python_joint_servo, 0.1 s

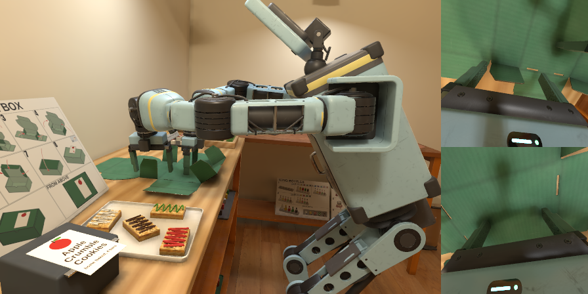R joints 125 11 -106 82 -83 76 -110, 536 -16 14, 1 0 -100, 0 -100 0, 109. L joints 116 19 -86 59 96 -87 -50, 631 119 40, -9 -17 -98, -100 0 9, 110. Torso joints 361. Base. Camera 287 994 326, 13 -97 -22, -99 -15 5
right.servo_j([2.189, 0.187, -1.851, 1.429, -1.449, 1.323, -1.922])
right.gripper.move(0.109)
left.servo_j([2.017, 0.325, -1.498, 1.028, 1.670, -1.524, -0.873])
left.gripper.move(0.110)
torso.move(0.361)
base.move(0.000, 0.000, 0.000)

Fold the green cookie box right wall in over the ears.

right.servo_j([2.178, 0.177, -1.861, 1.418, -1.456, 1.319, -1.923])
right.gripper.move(0.110)
left.servo_j([2.017, 0.330, -1.497, 1.034, 1.670, -1.525, -0.871])
